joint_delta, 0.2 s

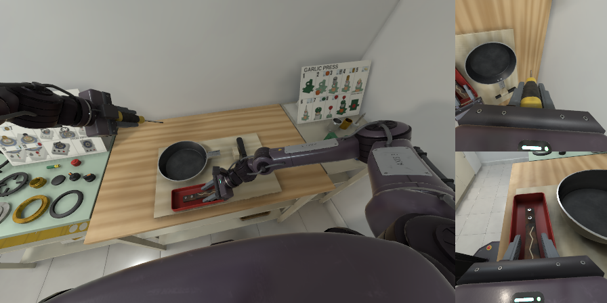R joints 72 44 -111 110 -19 5 -127, 372 30 32, -2 76 -65, 100 3 0, 42. L joints 134 72 -124 119 -46 5 42, 550 213 307, 58 -41 -71, 77 0 63, 29. Torso joints 730. Base. Camera 128 -13 632, 59 -12 -80, -19 -98 0

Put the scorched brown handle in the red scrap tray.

R521526509532482501515500 L501501500501500500500471 B500500500
